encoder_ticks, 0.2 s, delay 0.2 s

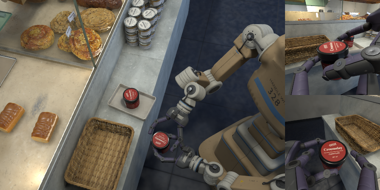R joints 33 6 0 116 -82 -68 164, 540 -172 115, 80 28 -54, 33 -94 0, 98, tips 0 -58 146, 0 57 147. L joints 84 -7 -135 56 33 -5 -165, 545 -166 90, 43 -89 -16, -90 -43 0, 64, tips 0 44 146, 0 -37 146. Torso joints 350. Camera 779 196 1205, -22 -47 -86, -88 48 -4
2422,2117,2051,3365,1114,1272,3908,98,0,-58,146,0,57,147,3006,1974,508,2684,2421,1986,169,64,0,44,146,0,-37,146,350

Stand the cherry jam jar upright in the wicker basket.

2438,2126,2037,3343,1093,1269,3940,99,0,-58,146,0,57,147,3008,1975,508,2687,2422,1985,169,50,0,9,137,0,16,122,350
